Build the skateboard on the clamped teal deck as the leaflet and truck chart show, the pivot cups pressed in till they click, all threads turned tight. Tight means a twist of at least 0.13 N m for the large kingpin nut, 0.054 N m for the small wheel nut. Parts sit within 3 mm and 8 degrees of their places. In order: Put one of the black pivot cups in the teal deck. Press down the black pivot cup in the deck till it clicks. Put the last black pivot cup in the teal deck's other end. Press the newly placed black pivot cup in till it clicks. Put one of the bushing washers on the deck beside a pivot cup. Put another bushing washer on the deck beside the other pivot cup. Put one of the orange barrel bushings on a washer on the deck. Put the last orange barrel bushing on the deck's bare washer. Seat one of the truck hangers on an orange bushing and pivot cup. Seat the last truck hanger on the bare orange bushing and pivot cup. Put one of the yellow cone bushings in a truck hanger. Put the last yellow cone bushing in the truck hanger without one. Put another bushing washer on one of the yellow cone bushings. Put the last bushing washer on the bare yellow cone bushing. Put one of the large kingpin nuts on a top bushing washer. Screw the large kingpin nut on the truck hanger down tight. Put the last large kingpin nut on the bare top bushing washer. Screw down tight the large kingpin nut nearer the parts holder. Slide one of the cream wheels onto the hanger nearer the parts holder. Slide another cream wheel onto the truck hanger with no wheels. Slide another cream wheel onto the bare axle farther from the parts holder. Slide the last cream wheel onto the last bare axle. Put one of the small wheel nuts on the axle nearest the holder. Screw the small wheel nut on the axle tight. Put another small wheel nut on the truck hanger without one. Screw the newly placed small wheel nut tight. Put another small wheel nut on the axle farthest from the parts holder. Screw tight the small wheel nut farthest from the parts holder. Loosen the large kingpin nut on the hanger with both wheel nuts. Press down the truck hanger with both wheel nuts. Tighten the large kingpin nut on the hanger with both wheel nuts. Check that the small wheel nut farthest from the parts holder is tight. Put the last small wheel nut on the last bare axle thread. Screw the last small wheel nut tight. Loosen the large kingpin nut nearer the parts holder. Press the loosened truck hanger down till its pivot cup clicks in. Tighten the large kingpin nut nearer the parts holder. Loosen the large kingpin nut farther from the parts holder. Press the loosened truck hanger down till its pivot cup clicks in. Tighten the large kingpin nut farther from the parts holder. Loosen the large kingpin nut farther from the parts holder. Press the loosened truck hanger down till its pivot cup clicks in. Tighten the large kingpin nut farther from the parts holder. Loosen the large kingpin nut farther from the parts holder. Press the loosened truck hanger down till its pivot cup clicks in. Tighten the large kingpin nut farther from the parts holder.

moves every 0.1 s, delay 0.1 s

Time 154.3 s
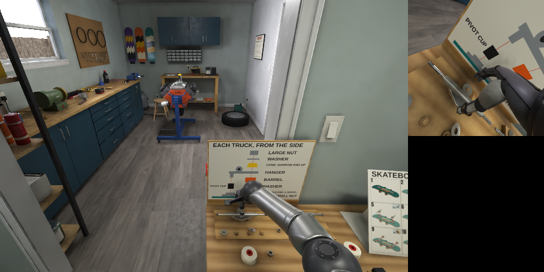C525 R538650395500600500499500600072t512497604i520581605m505582605r491534555e558587301 E500525

hold
R503509498
R506519497
R506525497
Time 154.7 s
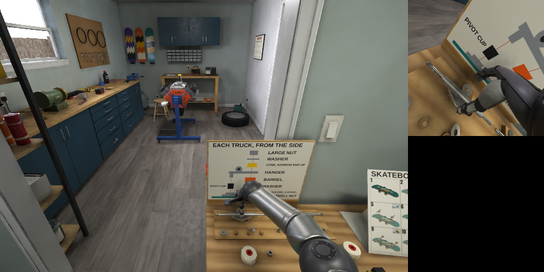C525 R538651395500600500499500600072t512497604i520581605m505582605r491534555e556588301 E500525

R504523498
R501515499
hold
R499501499
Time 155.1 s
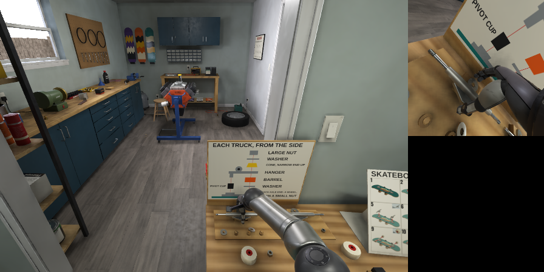C525 R540658394500600500499500600072t512497604i520581605m505582605r491534555e555593301 E500525

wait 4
R499498499
hold
hold
hold
Rt500505500i500495500m500496500
